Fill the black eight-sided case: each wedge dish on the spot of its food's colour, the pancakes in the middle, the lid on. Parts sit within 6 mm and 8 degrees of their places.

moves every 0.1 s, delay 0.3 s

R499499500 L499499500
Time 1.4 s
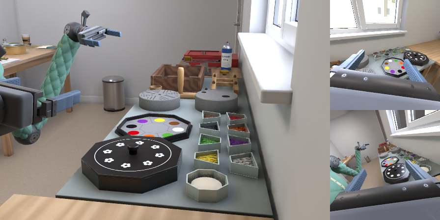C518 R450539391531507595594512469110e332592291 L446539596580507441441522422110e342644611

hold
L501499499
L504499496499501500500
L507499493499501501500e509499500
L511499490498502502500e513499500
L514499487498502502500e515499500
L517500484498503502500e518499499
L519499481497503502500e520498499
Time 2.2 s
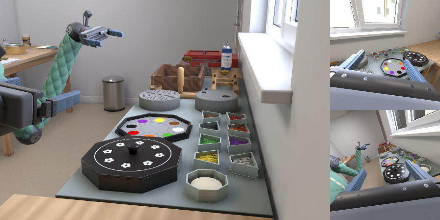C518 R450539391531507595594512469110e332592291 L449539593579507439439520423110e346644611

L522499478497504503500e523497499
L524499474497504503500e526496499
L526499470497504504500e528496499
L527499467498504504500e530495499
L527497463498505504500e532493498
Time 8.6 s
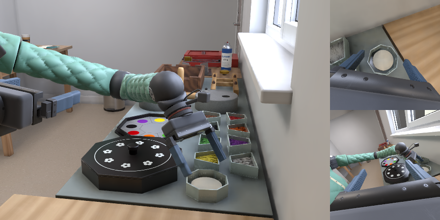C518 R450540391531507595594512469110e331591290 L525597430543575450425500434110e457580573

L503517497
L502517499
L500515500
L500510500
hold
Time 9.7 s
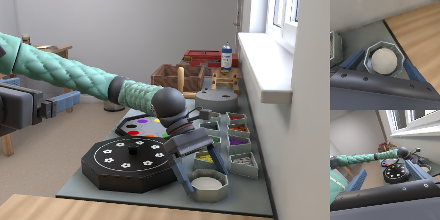C518 R450540391531507595594512469110e331591290 L527607428544575450425500434110e455585571

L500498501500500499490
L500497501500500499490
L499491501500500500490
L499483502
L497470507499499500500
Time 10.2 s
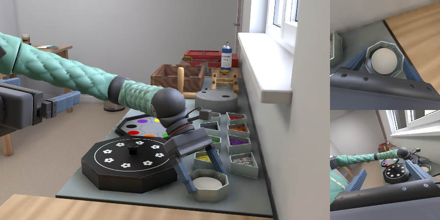C518 R450540391531507595594512469110e331591290 L527607428544575450425501434097e455585571

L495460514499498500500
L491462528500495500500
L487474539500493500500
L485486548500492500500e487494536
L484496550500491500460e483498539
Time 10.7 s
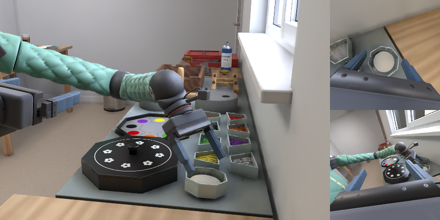C518 R450540391531507595594512469110e331591290 L525592435546575452427500431098e456579577

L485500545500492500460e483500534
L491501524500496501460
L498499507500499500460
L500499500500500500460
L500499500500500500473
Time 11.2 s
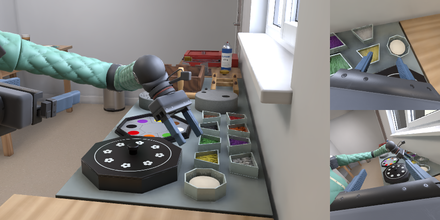C518 R450539391531507595594512469110e331591290 L518589456552574458437500422047e448577595

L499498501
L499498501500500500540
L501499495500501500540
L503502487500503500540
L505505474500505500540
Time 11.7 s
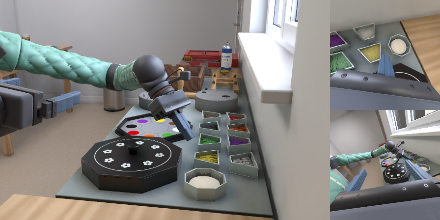C518 R450540391531507595594512469110e331591290 L518589456552574458437500422000e448577595

L508506463500506500540
L509508459500507500540
L509509461500507500540
L506509472500505500529
L503507483500503500500
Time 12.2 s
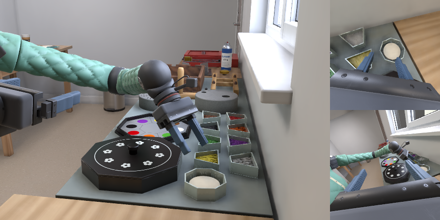C518 R450540391531507595594512469110e331591291 L522593441548575454430500429081e454580582

L501504493
L500501499
R499499501
hold
hold
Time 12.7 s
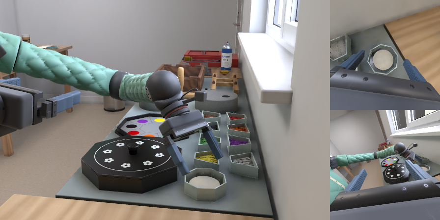C518 R450540391531507595594512469110e331591290 L524597432545575451426500432110e456581574

hold
L501504499
L503511497
L504516496
L503517497499501500500
L501514499e499505497
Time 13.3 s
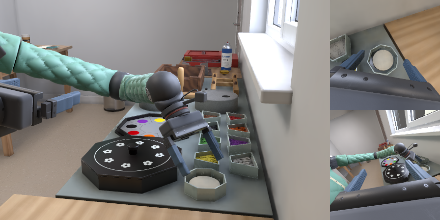C518 R450540391531507595594512469110e331591290 L524598431545575451426500432110e456583573

L499511502500500500500e499503498
L499504502
hold
hold
L499498501500500500460
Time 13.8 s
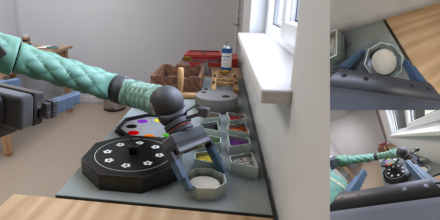C518 R450540391531507595594512469110e331591291 L526607430544575451426500433110e455585573

L499498501500500500460
L499498501500500500460
L499499501500500500460
L499499501500500500490
L499499501500500500490
L499498501500500500490
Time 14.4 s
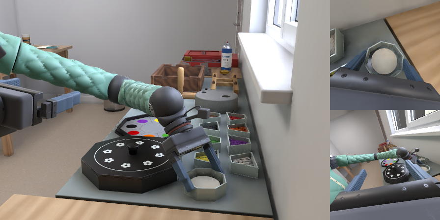C518 R450540391531507595594512469110e331591291 L526607430544575451426500433097e455585573

L499492501
L499484501
L498470506500499499500
L495460513500498499500
L491462527499496500500
L487473539499493500500
L486484548500491500500
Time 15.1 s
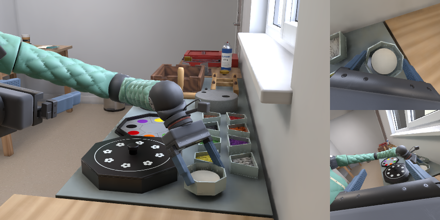C518 R450540391531507595594512469110e331591291 L525598431545575452427501432097e456580575

L484494550500491500500
L484500550500491500500e481499539
L483501551500491500500
L483501551500491500500
L483502552500491500500
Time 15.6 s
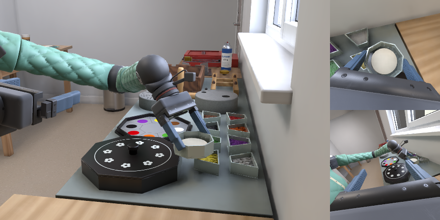C518 R450540391531507595594512469110e331591291 L518589454552575458437500423097e448578595

L484502552500491500500
L484501552500491500500e473493537
L483502552500491501500e471492537
L483501551500491501500e471490534
L484501550500491500500e469489534
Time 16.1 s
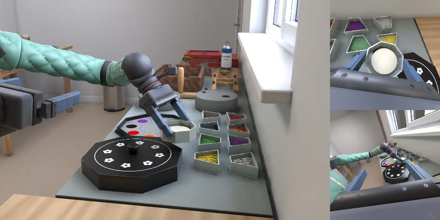C518 R450540391531507595594512469110e331591291 L509590481558574467451500413097e433575617

L484501550500491499500e467489533
L483502551500491500500e465487533
L483501550500491500500e465484531
L484501548501491500500e466483529
L486501543501492500500e469483525
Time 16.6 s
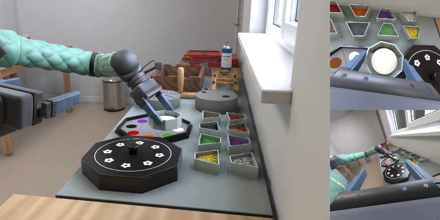C518 R450540391531507595594512469110e331591291 L500592508563574477466500406097e414568637

L489502533500494500500
L492502523500496500500
L496502511
hold
hold
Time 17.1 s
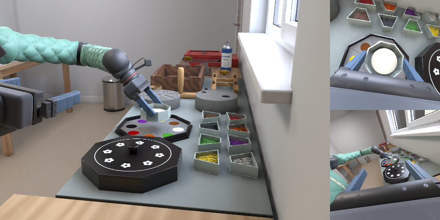C518 R450540391531507595594512469110e331591291 L493593531565575486480500402097e398559650

L499498500
hold
hold
hold
hold
hold
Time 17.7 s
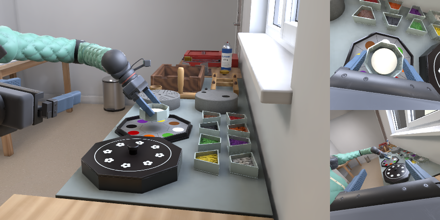C518 R450540392531507595594512469110e331591291 L493594532565575487480500402097e397559650

L499498499
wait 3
L499504501
L499510501
L499514500
L499514500500499500500
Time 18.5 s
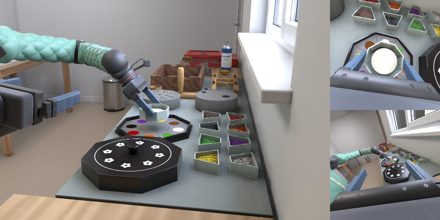C518 R450540391531507595594512469110e331591291 L493595532565575487480500402097e397559650

L499512501
L499509500500500500500
L499508500
L499506500
L499502500
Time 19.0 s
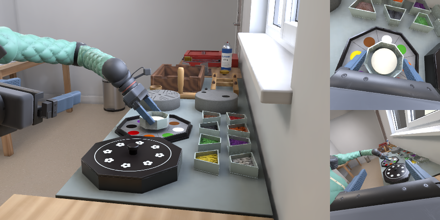C518 R450540392531507595594512469110e331591291 L493602532565575488481500402097e397562650

hold
hold
L499499500500500500513
hold
hold
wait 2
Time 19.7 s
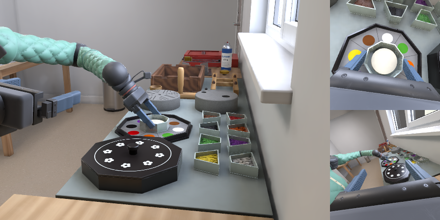C518 R450540392531507595594512469110e331591291 L493605532565575487481500402097e397563650

hold
L499497500
L499493500
L499487500
L499481500
L499480500
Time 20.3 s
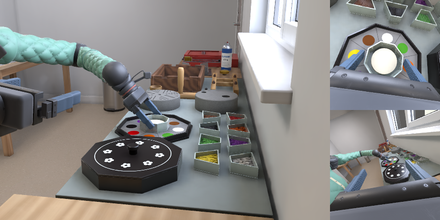C518 R450540391531507595594512469110e331591291 L493604532565575487481500402110e397562650

L499484501
L500490501
hold
L499498500
hold
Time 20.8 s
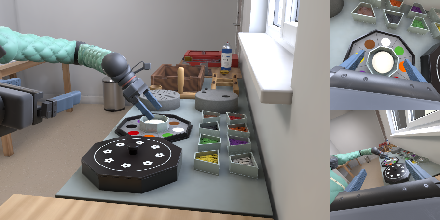C518 R450540391531507595594512469110e331591291 L493596532565575487481500402110e397560650

hold
L506499501500498500460
L515499501500497500460e513505492
L530498502500494500460
L541497503500491499460
L548498504500489499460
L551497504500489499460
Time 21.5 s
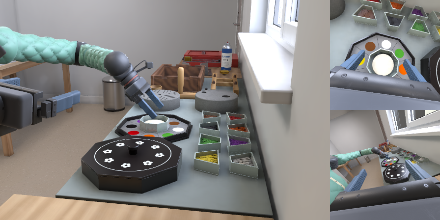C518 R450540391531507595594512469110e331592291 L498596532565575490484500401088e402562647

L552497504500488499500e534514471
L553497504500488499500e535512469
L553496504500488499500e534511468
L552497504500488499500
L552497505501488499500
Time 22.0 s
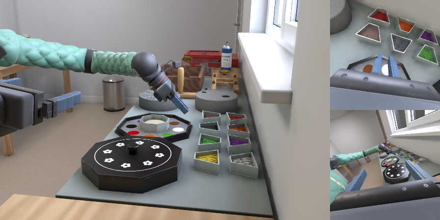C518 R450540392531507595594512469110e331591291 L525595535566575503505500400018e418569634

L553498505501488499500
L550498504500489499500
L544500504500490499500
L534502503500492499500
L520504502500495499500
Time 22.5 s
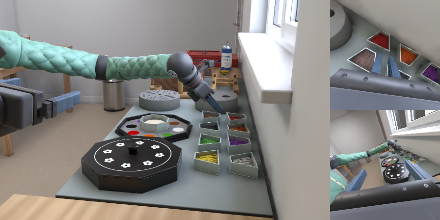C518 R450540391531507595594512469110e331591291 L554595537564574518526500403018e434574617

L510502502
hold
L499499501
hold
hold
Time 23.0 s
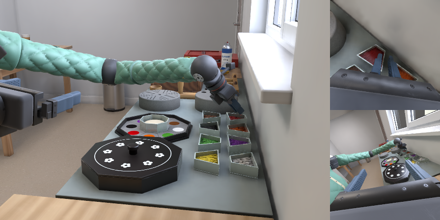C518 R450540391531507595594512469110e331591290 L567597538563574524536500407018e440575609

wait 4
L499499502
hold
hold
hold
L502503501
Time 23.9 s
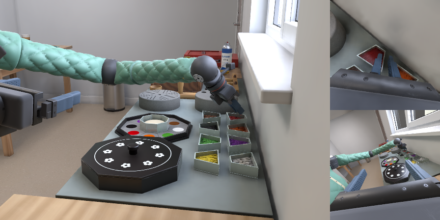C518 R450540391531507595594512469110e331591290 L567597538563574524536500407018e440575609

L504509502
L504514503501500500500
L504516503
L502512502
L500508501e502502496
L499503501
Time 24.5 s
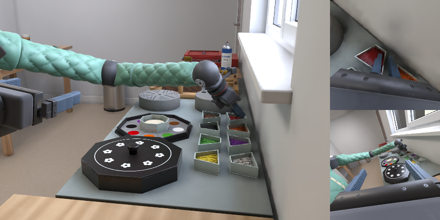C518 R450540391531507595594512469110e331591291 L569603539563574525536501407018e440577608

L499500501
hold
hold
L499499500500500500482
hold
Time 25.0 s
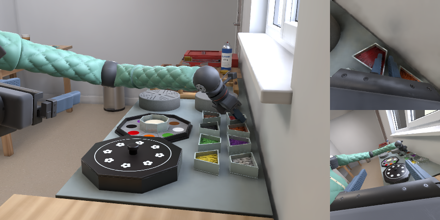C518 R450540391531507595594512469110e331591291 L569605539563574525536501407018e440577608

hold
L499498501
L499497501
L499491501
L498481501
L492468499500498500500
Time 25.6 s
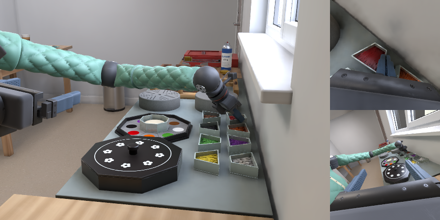C518 R450540391531507595594512469110e331591290 L569605539563574525536501407002e440577608

L483459497500496500500
L468463493500494500500
L455476490500491500500
L448489488500490500500
L446497488500489500500e498497504
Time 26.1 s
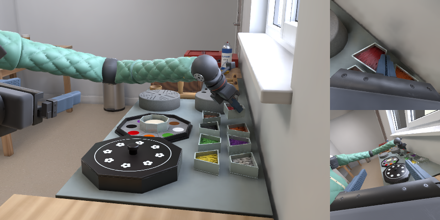C518 R450540391531507595594512469110e331591290 L564591538562574527539500408002e440572610

L445502488500489501500e500482508
L443502487500489501500e503472508
L444502487500489501500e505469506
L444502487500488501500e507469502
L445502488500488501500e508468500
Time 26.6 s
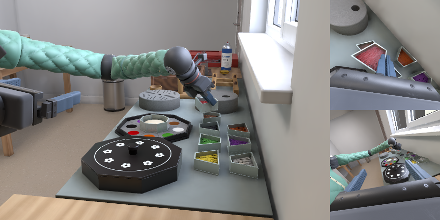C518 R450540391531507595594512469110e331591291 L536588531556573538556500417002e438566616

L444503487500489500500e510469495
L442503487500489500500e511471492
L443502487499488501500e512471490
L447502487499489501500e514462487
L451503488500490501500e516455483
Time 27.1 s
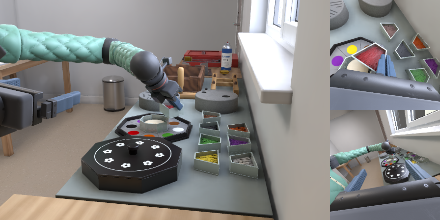C518 R450540391531507595594512469110e331591291 L507590523548573548571500430002e441549616

Re505503502 L461503492500492501500e513465484
L472503495500494501500e509477488
L485502498e506487491
L494500500e504491493
L498500501e503494494
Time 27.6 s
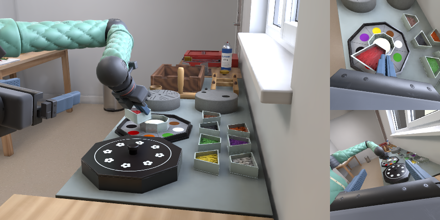C518 R450540391531507595594512469110e331591291 L482592517539574555582499443002e447530610

hold
hold
hold
L499504501e503498495
L499508502500499500500e503497496
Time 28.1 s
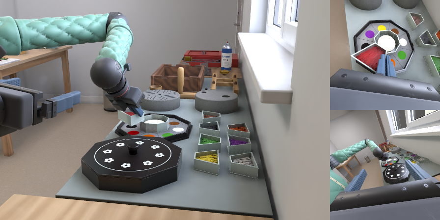C518 R450540391531507595594512469110e331591291 L480592517538574556583500444002e447527609

L500510502e504496493
L501511502e503497496
L501509502e503495495
L500510502e504495493
L500509501e504494494
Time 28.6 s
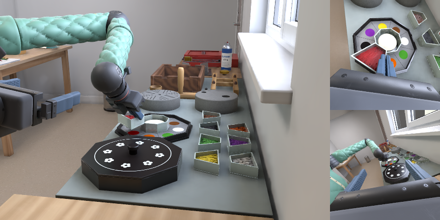C518 R450540391531507595594512469110e331591291 L480596517537574557584500445002e448525608

L499509500e505495491
L498508500e504498495
L498505500
hold
hold
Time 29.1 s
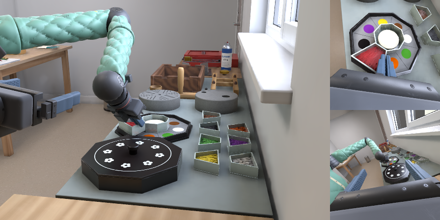C518 R450540391531507595594512469110e331591291 L480602517537574556584500445002e449522606

L499500501500500500516
hold
hold
hold
L500497501
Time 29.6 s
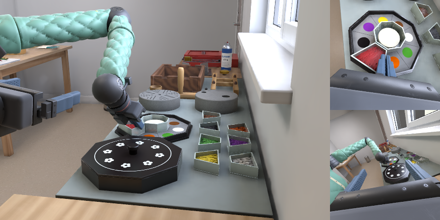C518 R450540391531507595594512469110e331591291 L480604517537574557583500445012e450522605

L500490501
L502483499500501500500
L513479490500504500500e505479488
L526477480500507499500e510469476
L537483472501510499500e513475472
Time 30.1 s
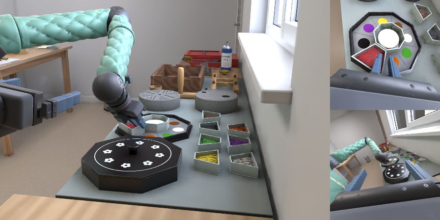C518 R450540391531507595594512469110e331591291 L481600517537574556583500445018e449521606

L543493467501512499500e515489470
L547498465501513499500e516497469
L547499465500513499500e516500467
L546499465500513499500e515501468
L546499464500514498500e514505470
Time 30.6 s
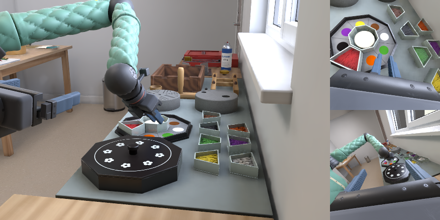C518 R450540391531507595594512469110e331592291 L501594502548572550572500430018e455510592

L546499464500514498500e514515471
L546499464500514498500e513514472
L545500465500513498500e512509470
L545500465500513498500e512509467
L543501466500513499500e511510468
